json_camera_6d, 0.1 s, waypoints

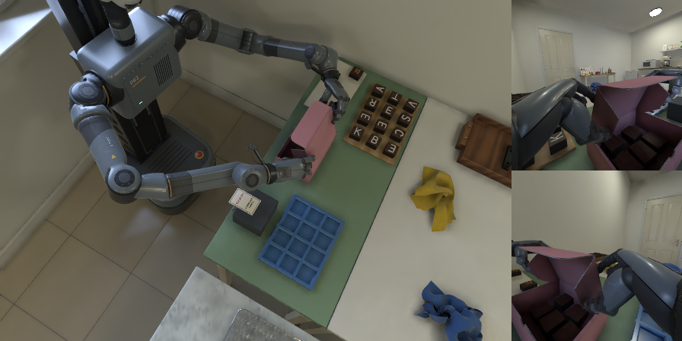R 156 -34 1199, 47 -21 86, 88 3 -47, 28, tips 17 16 123, 26 78 125, 6 43 75, -13 40 67. L 259 -188 1276, -26 92 30, -65 -39 65, 29, tips 18 -15 124, 26 -77 125, 6 -44 75, -13 -41 67. Base. Camera 1197, 5 -42 -91
{"right": {"position": [0.156, -0.034, 1.199], "rotation": [-0.076, -0.976, -0.203, 0.881, 0.030, -0.471], "gripper": 0.028, "thumb": [0.017, 0.016, 0.123], "index": [0.026, 0.078, 0.125], "middle": [0.006, 0.043, 0.075], "ring": [-0.013, 0.040, 0.067]}, "left": {"position": [0.259, -0.188, 1.276], "rotation": [-0.713, 0.026, -0.701, -0.652, -0.392, 0.649], "gripper": 0.029, "thumb": [0.018, -0.015, 0.124], "index": [0.026, -0.077, 0.125], "middle": [0.006, -0.044, 0.075], "ring": [-0.013, -0.041, 0.067]}, "base": [0.000, 0.000, 0.000]}

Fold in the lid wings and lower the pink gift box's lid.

{"right": {"position": [0.137, -0.036, 1.220], "rotation": [-0.076, -0.976, -0.204, 0.882, 0.029, -0.471], "gripper": 0.029, "thumb": [0.018, 0.016, 0.123], "index": [0.026, 0.077, 0.125], "middle": [0.006, 0.044, 0.075], "ring": [-0.013, 0.040, 0.067]}, "left": {"position": [0.239, -0.191, 1.299], "rotation": [-0.712, 0.024, -0.701, -0.652, -0.393, 0.649], "gripper": 0.028, "thumb": [0.018, -0.016, 0.124], "index": [0.026, -0.077, 0.125], "middle": [0.006, -0.044, 0.074], "ring": [-0.013, -0.041, 0.066]}, "base": [0.000, 0.000, 0.000]}
